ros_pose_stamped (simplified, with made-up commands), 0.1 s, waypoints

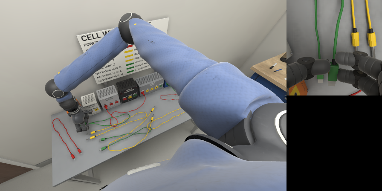R 617 158 56, -1 1 -100, -95 31 1, 6, tips 0 -17 158, 15 10 160, -15 14 160. Base. Head -26 52. Camera 126 -34 828, 56 -27 -79, -44 -90 0
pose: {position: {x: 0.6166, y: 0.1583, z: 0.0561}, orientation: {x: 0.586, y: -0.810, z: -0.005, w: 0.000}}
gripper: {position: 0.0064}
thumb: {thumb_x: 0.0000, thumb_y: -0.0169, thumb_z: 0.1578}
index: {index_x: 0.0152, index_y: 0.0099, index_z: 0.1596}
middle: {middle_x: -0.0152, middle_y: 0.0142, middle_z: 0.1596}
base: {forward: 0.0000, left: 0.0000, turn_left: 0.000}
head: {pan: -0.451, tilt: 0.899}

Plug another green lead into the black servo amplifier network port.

pose: {position: {x: 0.6188, y: 0.0750, z: 0.0843}, orientation: {x: 0.507, y: -0.862, z: -0.010, w: 0.005}}
gripper: {position: 0.0000}
thumb: {thumb_x: 0.0000, thumb_y: 0.0002, thumb_z: 0.1478}
index: {index_x: 0.0152, index_y: -0.0043, index_z: 0.1516}
middle: {middle_x: -0.0152, middle_y: -0.0010, middle_z: 0.1516}
base: {forward: 0.0000, left: 0.0000, turn_left: 0.001}
head: {pan: -0.465, tilt: 0.901}
